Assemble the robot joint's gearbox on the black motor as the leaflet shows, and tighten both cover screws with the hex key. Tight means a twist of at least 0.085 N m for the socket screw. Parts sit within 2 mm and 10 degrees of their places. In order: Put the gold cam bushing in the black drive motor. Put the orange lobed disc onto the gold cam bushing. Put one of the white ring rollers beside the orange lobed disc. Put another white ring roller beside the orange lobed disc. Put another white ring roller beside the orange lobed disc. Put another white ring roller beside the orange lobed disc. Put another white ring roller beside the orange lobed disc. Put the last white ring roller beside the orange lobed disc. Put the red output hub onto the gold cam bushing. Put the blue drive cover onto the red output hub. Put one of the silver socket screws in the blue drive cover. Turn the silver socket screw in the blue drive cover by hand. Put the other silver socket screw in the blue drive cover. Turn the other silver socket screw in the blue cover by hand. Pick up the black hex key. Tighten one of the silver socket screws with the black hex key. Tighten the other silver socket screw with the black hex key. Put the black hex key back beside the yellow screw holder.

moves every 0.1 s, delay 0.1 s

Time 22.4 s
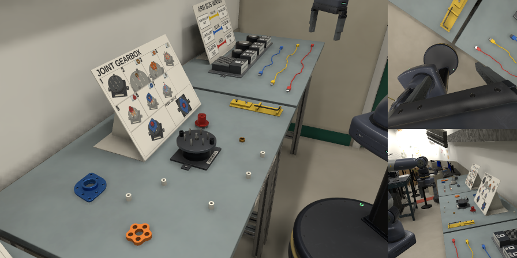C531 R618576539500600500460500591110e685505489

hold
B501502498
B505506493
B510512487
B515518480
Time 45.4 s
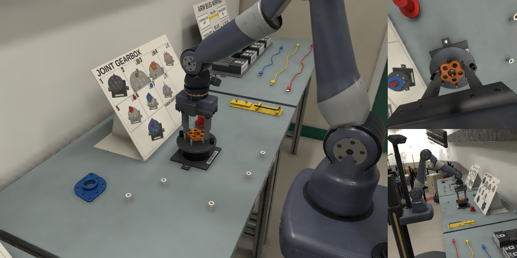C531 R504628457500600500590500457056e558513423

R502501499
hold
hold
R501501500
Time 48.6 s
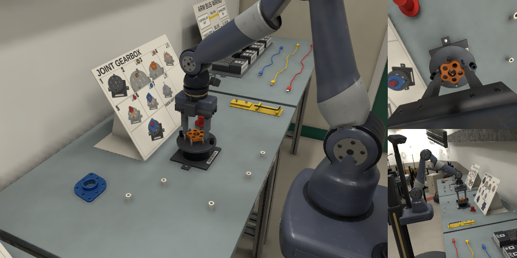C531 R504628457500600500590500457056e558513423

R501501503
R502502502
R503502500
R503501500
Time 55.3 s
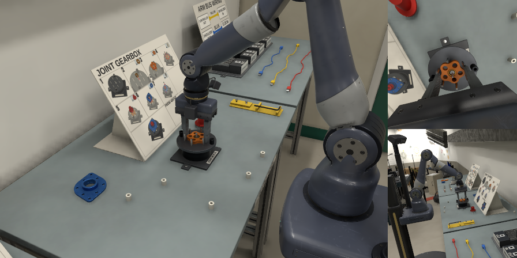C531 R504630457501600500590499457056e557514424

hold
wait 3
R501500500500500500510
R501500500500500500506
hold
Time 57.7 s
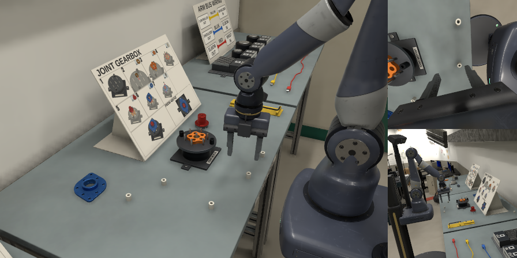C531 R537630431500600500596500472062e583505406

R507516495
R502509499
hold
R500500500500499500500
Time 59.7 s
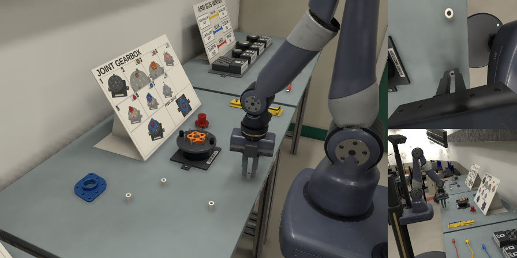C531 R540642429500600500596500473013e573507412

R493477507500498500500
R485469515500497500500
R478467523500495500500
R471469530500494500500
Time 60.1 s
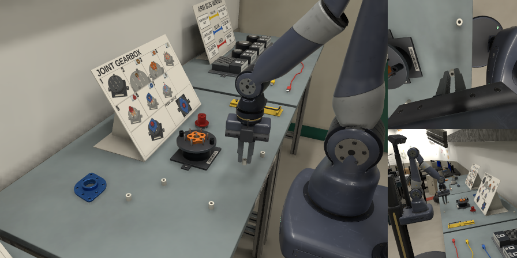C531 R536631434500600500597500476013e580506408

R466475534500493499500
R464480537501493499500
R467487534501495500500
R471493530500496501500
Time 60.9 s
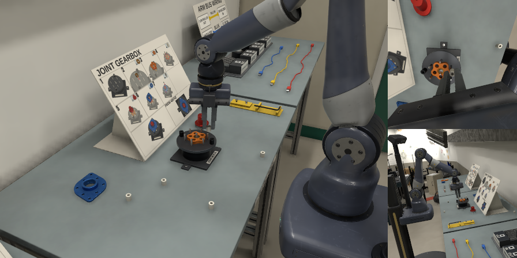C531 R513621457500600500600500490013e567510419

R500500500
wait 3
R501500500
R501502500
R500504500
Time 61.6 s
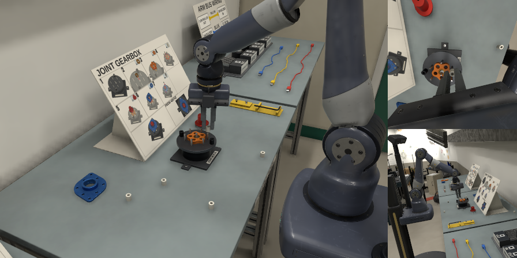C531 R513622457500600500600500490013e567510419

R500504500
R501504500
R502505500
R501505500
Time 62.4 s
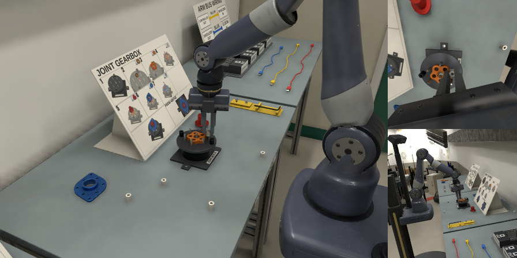C531 R513625457500600500600500490013e565510421

R501504500
R500504500
R500504500
R500503500
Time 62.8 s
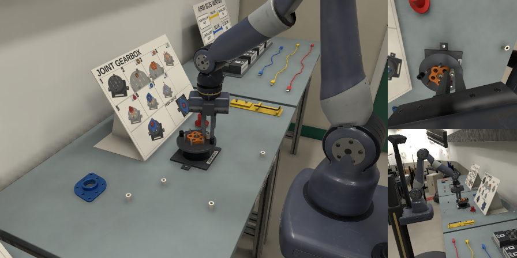C531 R513628457500600500600500490013e564511422

hold
hold
R501500500500500500510
R501500500500500500508
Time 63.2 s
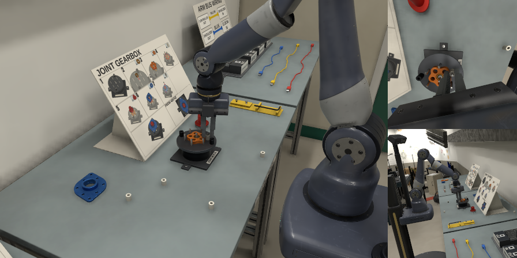C531 R513629457500600500600500490013e563511422

hold
hold
R500499500
R500495500
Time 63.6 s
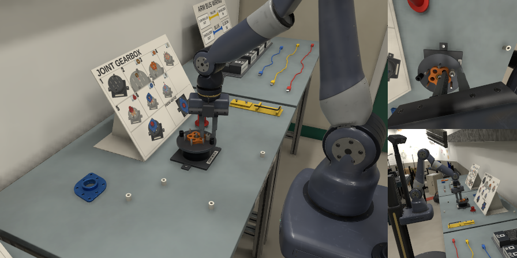C531 R513629457500600500600500490023e563511422

R500488500
R505485500
R512486499500501500500
R523491499500503500500
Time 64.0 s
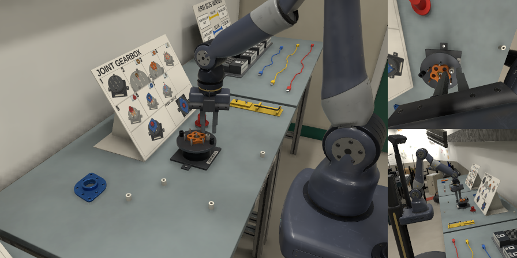C531 R514624457500600500600500490021e566510420

R535497498500504500500
R544505497500505500500
R548511497500506500500
R549515497500506500500
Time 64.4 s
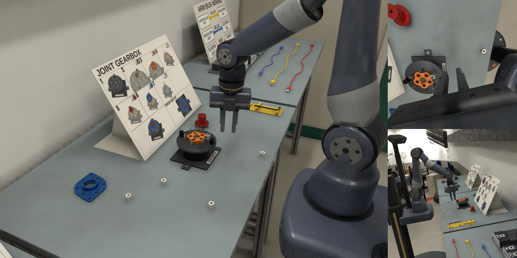C531 R533625456500600500598500482021e577507415

R548517497500506500500
R542518498500506500500
R534518498500504499500
R523516499500502499500
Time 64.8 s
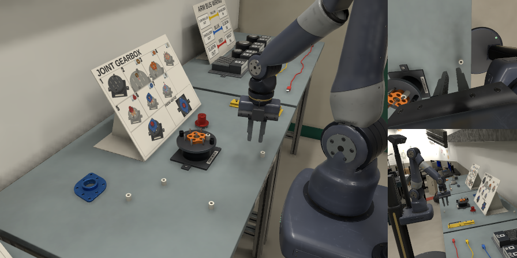C531 R550631454499600500597501475021e582506413

R513513500
R506508500500501500500
hold
hold
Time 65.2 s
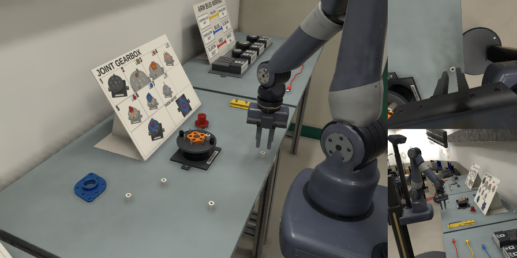C531 R555636454499600500596501473021e581506416

R500501500500500499506
R501507500
R501513500
R501514501
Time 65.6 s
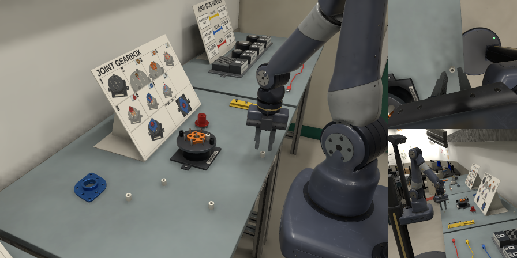C531 R555638454500600500596500473027e580507418

R500512500
R500506500
hold
hold
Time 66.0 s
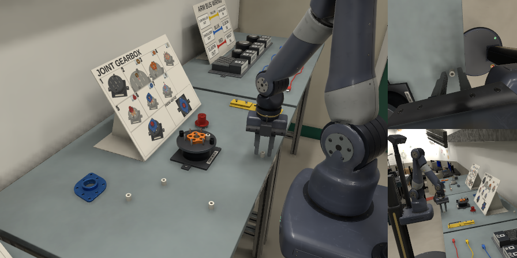C531 R555642454500600500596500473027e577508423

hold
R500500500500500500481
hold
hold
hold
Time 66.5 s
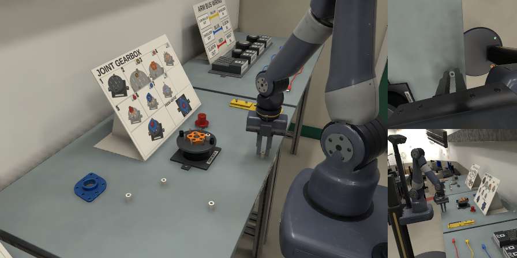C531 R555642454500600500596500473013e577508423

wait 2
R500496500
R498488500500499500500
R491480500500497500500
R479473500500495500500
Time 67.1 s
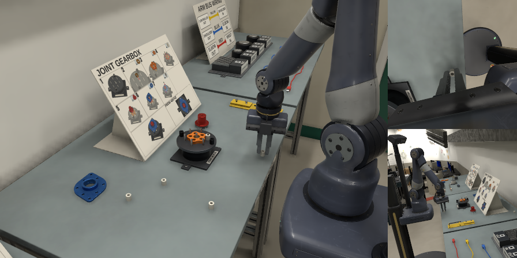C531 R555640454500600500596500473013e578507420

R468471500500492500500
R459472501500489500500
R454475501500487501500
R452478501499487501500
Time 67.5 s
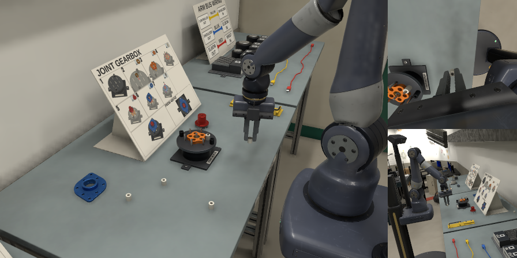C531 R539627455501600501599499487013e579506414

R451481501499486500500
R450484501500486500500
R450487500500487501500
R449490501500487501500
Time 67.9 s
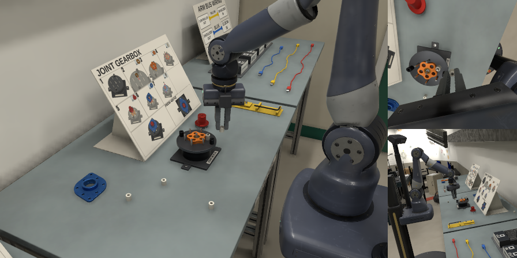C531 R517619455501600501600499508013e570508417

R454496501500490500500
R462503501500492500500
R473508501500495501500
R487510500500497501500
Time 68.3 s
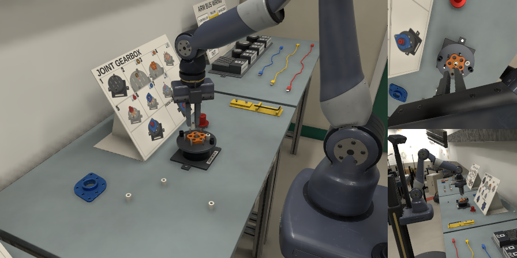C531 R500618456501600500598499522013e560512420

R496508500
R499504500
hold
hold
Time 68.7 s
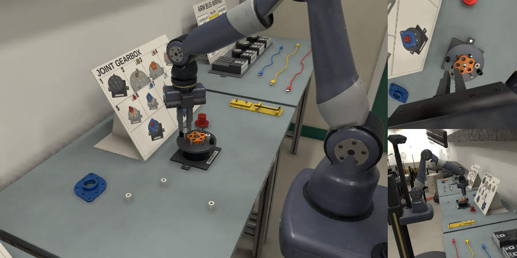C531 R496621456500600500597499524013e556514422

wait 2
R501500500
R501502501
R501503501
R501504500
R501504500
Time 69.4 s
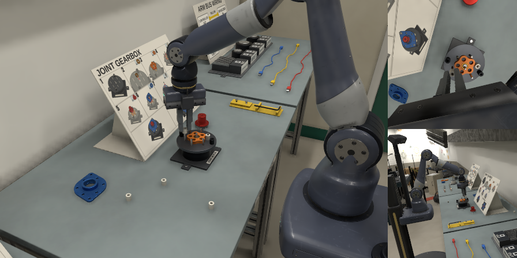C531 R496622456500600501597500524013e556514422

R500505500
R500505500
R500504500
R500504500
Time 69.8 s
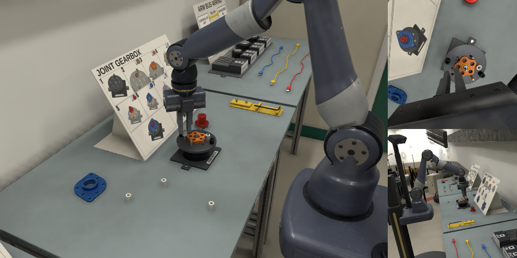C531 R496624456500600500597500524013e555515423

R500505500
R500505500
R500504500
R501504500
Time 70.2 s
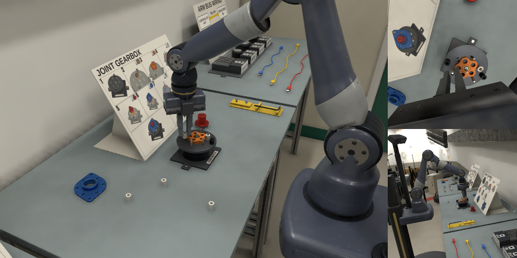C531 R496627456501600501597499524013e554515423

R501504500
R501504500
hold
hold
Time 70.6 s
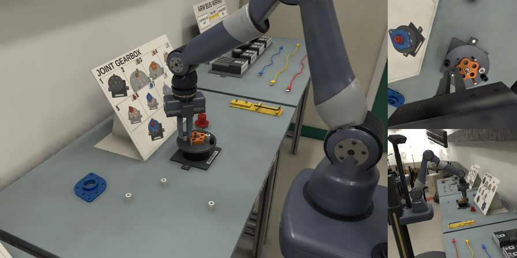C531 R496628456500600501597500524013e553516424

hold
R501499500500500500510
R501499500500500500508
hold
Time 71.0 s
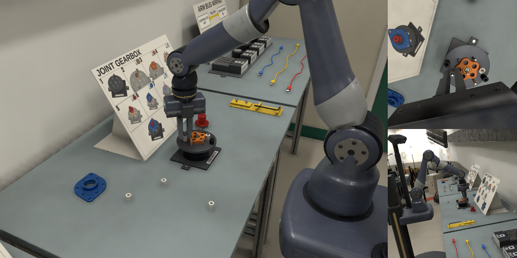C531 R496629456500600501597500524018e553516424

hold
R500496500
R500489500
R502484497500499501500
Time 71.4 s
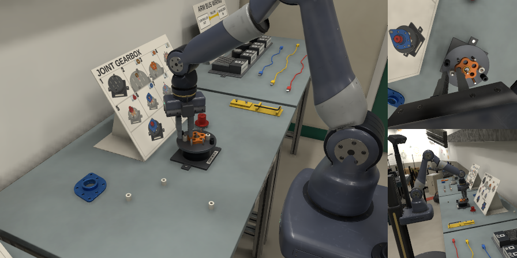C531 R496627456500600500597499524021e553516424

R504482491500497501500
R507486481499494500500
R510491469500491500500
R513497460500488500500
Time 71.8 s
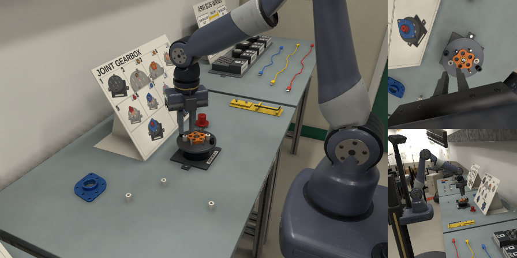C531 R498621450500600500595500531021e558513420

R514502456500485500500
R514506456499483499500
R513509459499483499500
R513511459500483500500
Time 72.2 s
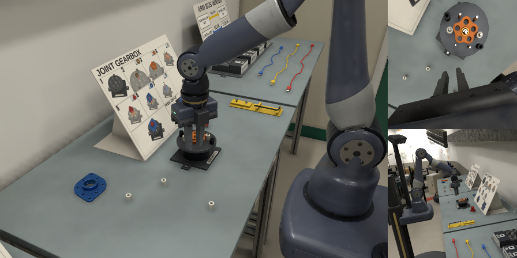C531 R503622431500600500585500552021e564509412

R513511459500483500500
R513513458499483500500
R513516460499485500500
R512517463499487500500
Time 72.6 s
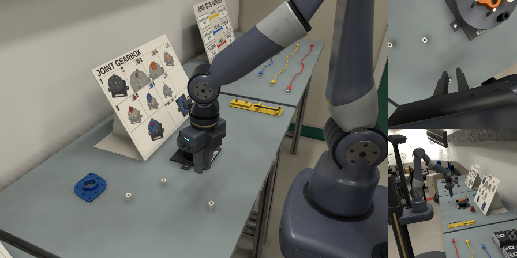C531 R509628413500600501570500572021e567508406

R510516469499490500500
R507515478499493500500
R505512487499496500500
R502507495
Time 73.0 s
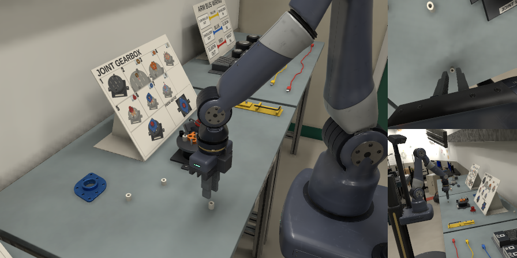C531 R512635401500600500559500581021e564509402

R501503499
R501501500500500500500
hold
hold
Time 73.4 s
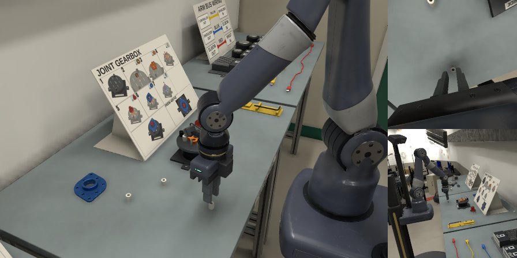C531 R512636400500600500558500581021e562509402

R501506501500500500506
R502513501
R502514501
R501511501
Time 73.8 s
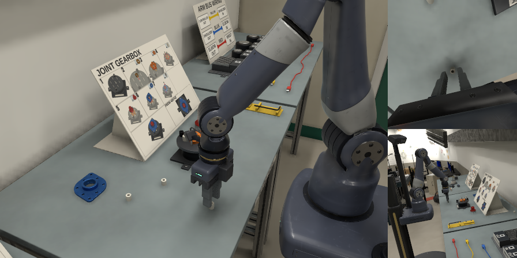C531 R513640400500600500558500581027e560510402

R501506501
hold
hold
hold
R500500500500500500481
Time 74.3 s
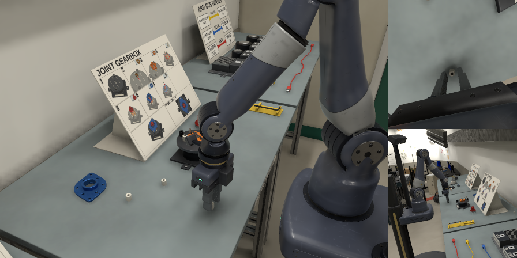C531 R513642400500600500558500581027e557511402

hold
hold
hold
hold
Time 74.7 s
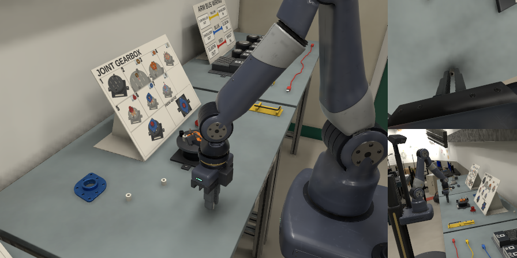C531 R513643400500600500558500581013e557511402

hold
R501495501
R500488503
R500480511500499500500
R499474523500497500500
